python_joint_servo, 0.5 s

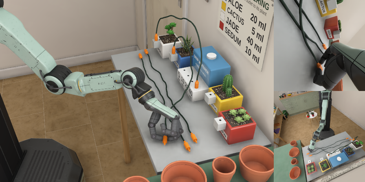R joints 16 35 75 -21 -63 -26, 774 -297 4, -2 -61 -79, 100 -3 0, 6, tips 22 38 129, 24 75 130, 8 52 90, -13 48 79. Torso joints 532. Camera 792 -1160 907, -10 79 -61, 99 9 -5
arm.servo_j([0.284, 0.612, 1.304, -0.372, -1.101, -0.453])
arm.gripper.move(0.006)
arm.move_thumb(0.022, 0.038, 0.129)
arm.move_index(0.024, 0.075, 0.130)
arm.move_middle(0.008, 0.052, 0.090)
arm.move_ring(-0.013, 0.048, 0.079)
torso.move(0.532)

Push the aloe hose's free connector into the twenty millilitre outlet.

arm.servo_j([0.284, 0.611, 1.297, -0.372, -1.100, -0.454])
arm.gripper.move(0.001)
arm.move_thumb(0.022, 0.040, 0.129)
arm.move_index(0.024, 0.069, 0.131)
arm.move_middle(0.008, 0.052, 0.089)
arm.move_ring(-0.013, 0.049, 0.079)
